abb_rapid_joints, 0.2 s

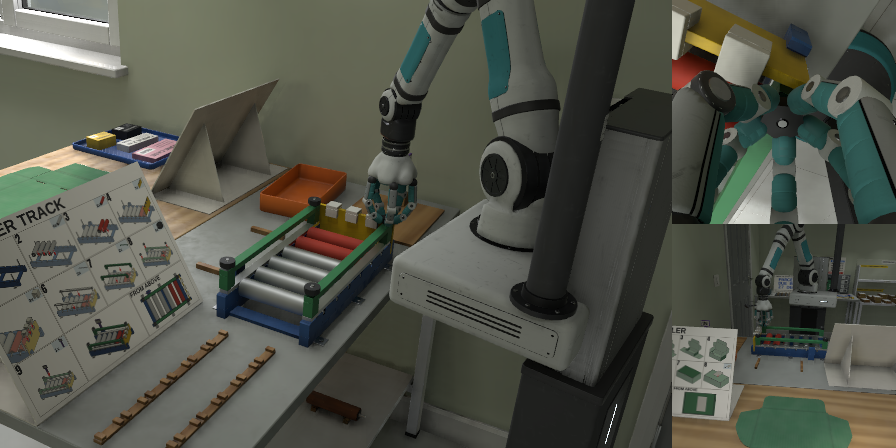R joints 30 21 127 1 32 167, 416 -207 118, 0 1 -100, -95 31 0, 22, tips 0 -19 146, 17 -5 145, 9 15 145, -11 16 146, -18 -6 146. Torso joints 692. Base. Camera -289 1046 756, 51 -75 -42, -81 -58 7
MoveAbsJ [30.4,21.5,126.6,0.5,32.1,167.1], vmax, fine, tool0;
g_MoveTo 21.7;
Set_thumb [0.0,-19.1,145.5];
Set_index [16.7,-5.1,145.2];
Set_middle [9.4,15.4,145.0];
Set_ring [-11.2,15.7,145.6];
Set_little [-18.4,-6.3,145.6];
Set_torso [691.8];
Set_base [0.0,0.0,0.0];

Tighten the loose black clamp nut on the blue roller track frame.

MoveAbsJ [30.3,21.3,126.5,0.4,32.4,167.2], vmax, fine, tool0;
g_MoveTo 7.1;
Set_thumb [0.0,-5.1,138.5];
Set_index [-0.3,3.9,134.2];
Set_middle [-0.6,-1.6,134.0];
Set_ring [-1.2,-3.3,133.6];
Set_little [1.6,-0.3,133.6];
Set_base [0.0,-0.1,0.0];
